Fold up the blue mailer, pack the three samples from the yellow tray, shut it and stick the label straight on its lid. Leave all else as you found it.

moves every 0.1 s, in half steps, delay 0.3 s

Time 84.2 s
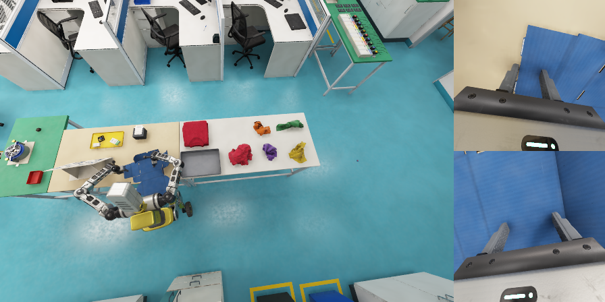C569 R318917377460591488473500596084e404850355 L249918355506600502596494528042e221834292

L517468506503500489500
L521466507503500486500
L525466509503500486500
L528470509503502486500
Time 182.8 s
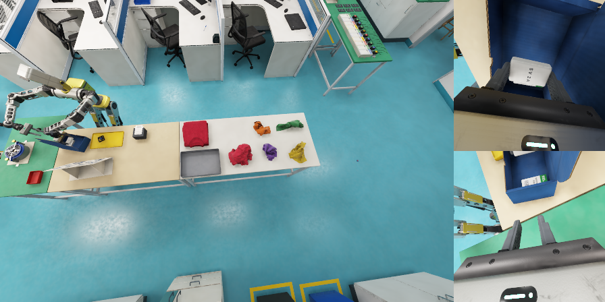C569 R040883450570571488484500401032e000840528 L102897435500600500480500402069e168827463

L500536500
L501512501
L501504501
hold
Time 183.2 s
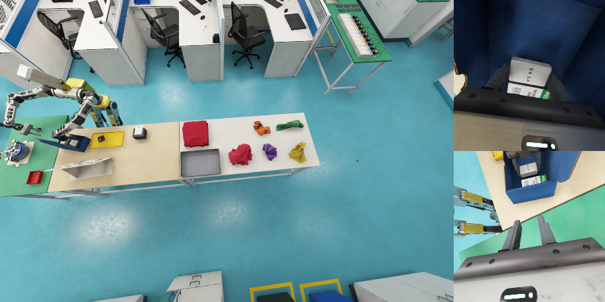C569 R040883450570571488484500401032e000840528 L102915435500600500482500402069e164836462

hold
L500500500500500500511
hold
hold
hold
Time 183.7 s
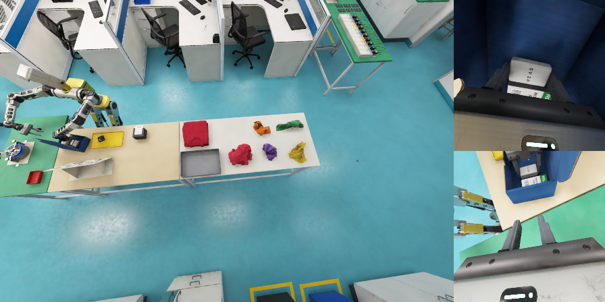C569 R040883450570571488484500401032e000840528 L102916435500600499482499402069e164837462

L500482500
L500452500
L500430500
L500424500
L500442500
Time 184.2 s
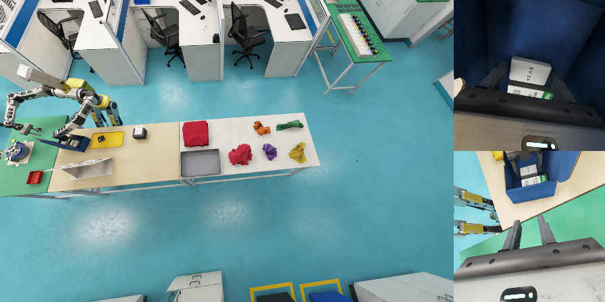C569 R040883450570571488484500401032e000840528 L102913435500600499482499402080e165835462

L500474500
hold
hold
hold
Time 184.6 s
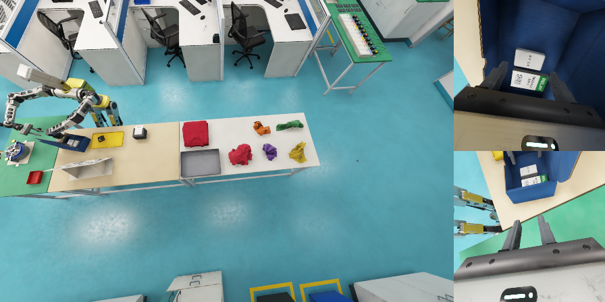C569 R040883450570571488484500401032e000840528 L102900435500600499482499402080e166829463

L517466503500506500494
L537438509500514500500
L562456515500526500500
L580496519501534499500
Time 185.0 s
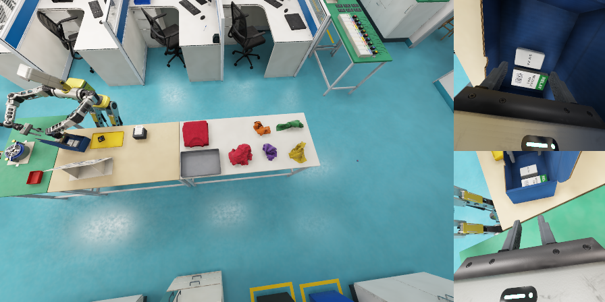C569 R040883450570571488484500401032e000840528 L102899435500600500482500402078e166829463

L587514518501536499500
L589516520500538500500e586496517
L589514522500538500500e585500521
L587514521501536499500e583506525
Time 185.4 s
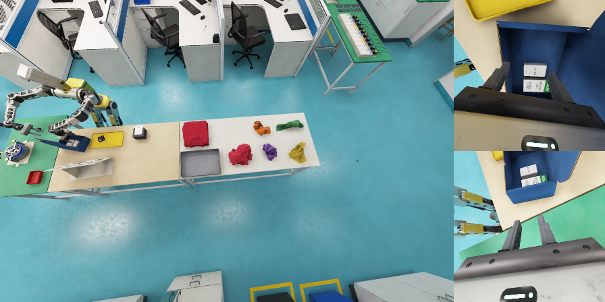C569 R040883450570570488484500401032e000840528 L117892438500600499462500408074e180823464

L589516520501536499500
L589516520501538499500
L590514521501538499500
L589516520500536500500
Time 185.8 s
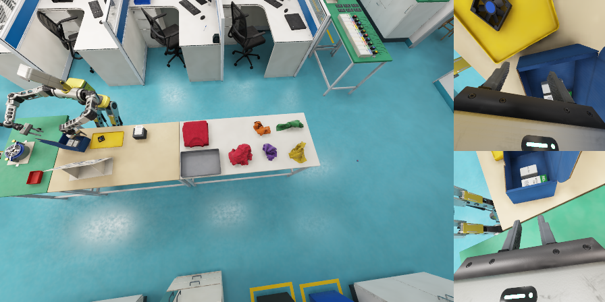C569 R040883450570570488484500401032e000840528 L139896443500600499434499425074e204825471

L587516521500536500500
L582514521501536499500
L551508512501522499500
hold
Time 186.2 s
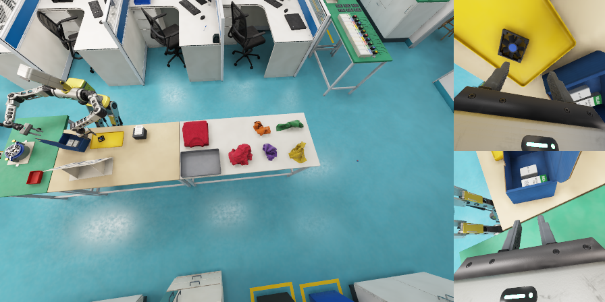C569 R040883450570570488484500401032e000840528 L159899448499600500416499446074e221829481

hold
hold
L500528500e494500494
L500554500
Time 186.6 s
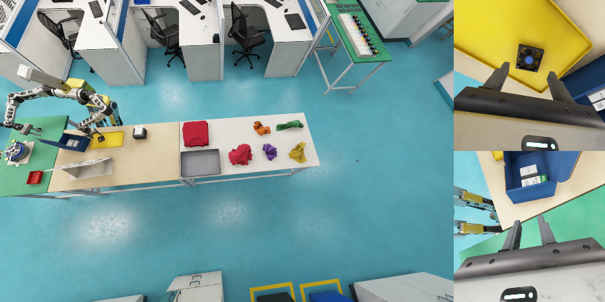C569 R040883450570570488484500401032e000840528 L165900450500600500411500455074e226831485

L499562499
L499560499
L500546500
L500526500
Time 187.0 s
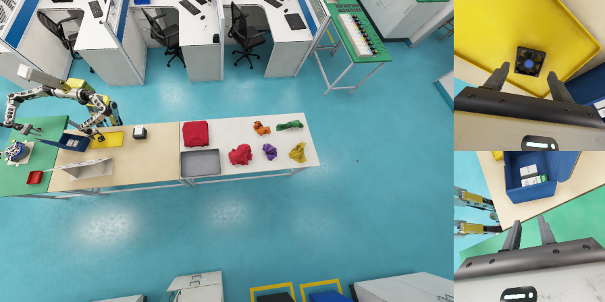C569 R040883450570571488484500401032e000840528 L165908450500600500411500455074e225832484

L500510500
hold
L500500500
hold
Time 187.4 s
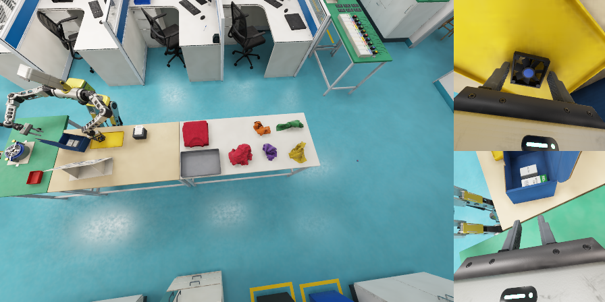C569 R040883450570571488484500401032e000840528 L165917449500600500411500455074e224836482

L500500500500500500496
hold
L500500500500500500496
hold
L500500500500500500496
hold
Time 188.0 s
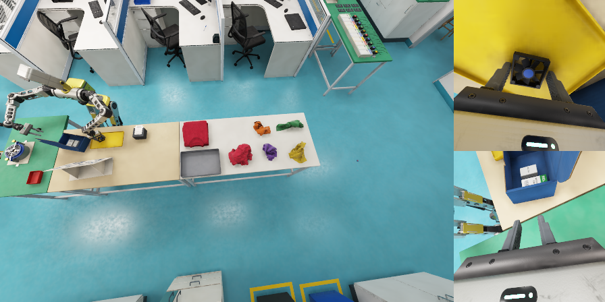C569 R040883450570571488484500401032e000840528 L165917449500600500411500455066e224836482

L500500500500500500496
hold
L500500500500500500496
hold
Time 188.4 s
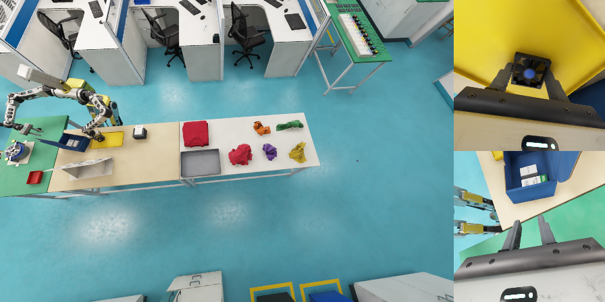C569 R040883450570571488484500401032e000840528 L165917450500600500411500455062e224836482

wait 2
L500454500
L497410500
L490396498500494500500
L479408493500488500500e487458498
L459438484500478500500
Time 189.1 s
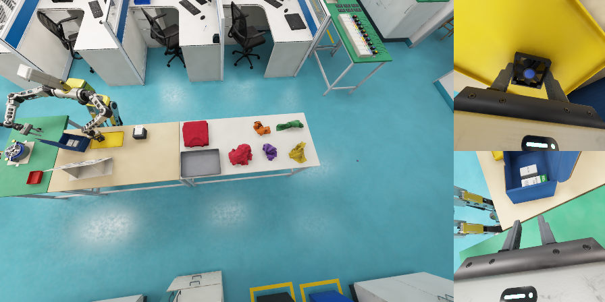C569 R040883450570571488484500401032e000840528 L165913449500600500411500455059e225834482

L444470479500468500500
L437488475500464500500
L435494477500464500500
L435496477500464500500
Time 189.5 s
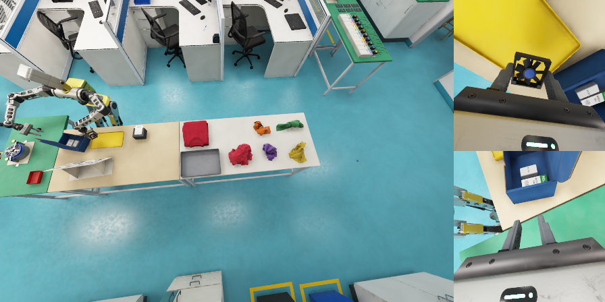C569 R040883450570571488484500401032e000840528 L160894448500600500416500446059e222826482

L435494477499464501500
L437494475499464501500
L437496475500464500500
L435496477500464500500e434490478
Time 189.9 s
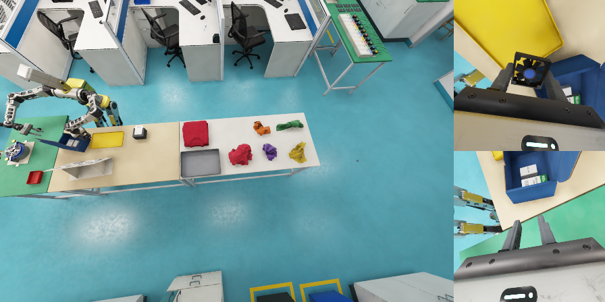C569 R040883450570571488484500401032e000840528 L146892443500600500434500425059e209824474

L435494477499466501500
L438498477499466501500
L441512477500466500500
L455546482500474500500
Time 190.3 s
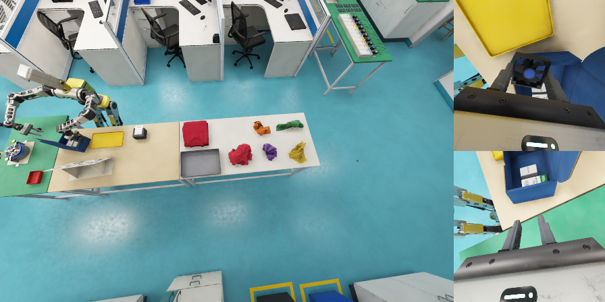C569 R040883450570571488484500401032e000840528 L131891437501600500457501410059e195822468

L473582490499486501500
L490600496499494501500
L497598500
L500570500
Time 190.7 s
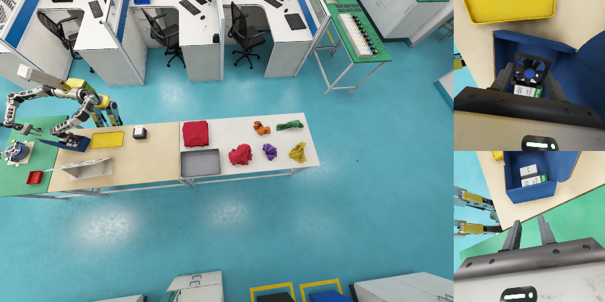C569 R040883450570571488484500401032e000840528 L119895433500600500480500402059e182825464

L501538501
L500514500
hold
hold
